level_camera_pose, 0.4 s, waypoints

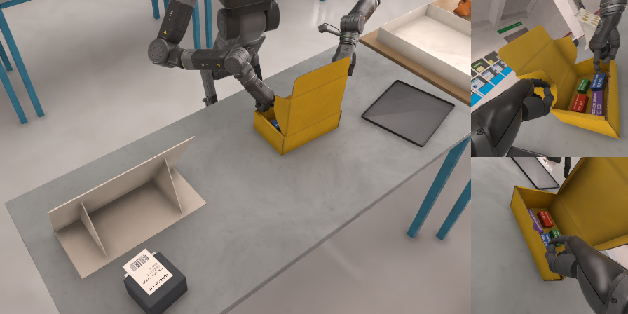R 104 1051 1217, -5 100 2, 93 5 -37, 0, tips 33 78 95, 28 110 122, 5 40 64, -10 38 59, -22 38 54. L 363 971 1275, -12 92 -38, 27 39 88, 0, tips 33 -78 95, 28 -108 122, 5 -40 64, -10 -37 59, -22 -38 55. Base. Camera 1117, 1 73 68, 100 -1 0
R526763554495600502593505463000t500500500i500500500m500500500r500500500l500500500 L591743569488592462527539588000t500500500i500500500m500500500r500500500l500500500 B500500500

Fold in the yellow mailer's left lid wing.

R525766555492600503593509463000t500488513 L586745556495587451510549586000i503496498l501501501
